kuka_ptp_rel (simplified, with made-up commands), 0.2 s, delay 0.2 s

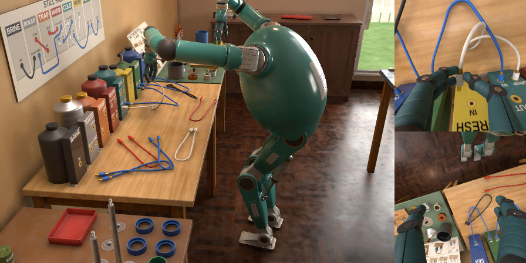R joints 113 72 -40 128 125 -111 2, 327 -176 300, 0 0 -100, 0 100 0, 126, tips 0 -75 146, 12 74 147, -12 74 147. L joints 115 53 -79 82 94 -86 -34, 601 138 144, 11 1 -99, -3 100 1, 8, tips 0 13 145, 12 -10 146, -12 -13 146. Torso joints 402. Base. Camera -355 1824 821, 34 -82 -45, -93 -38 -2

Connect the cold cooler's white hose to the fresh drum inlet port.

L: PTP_REL {A1 -0.36, A2 -0.88, A3 -0.08, A4 -2.54, A5 -0.57, A6 0.38, A7 1.23}
L: GRIP(0.0)
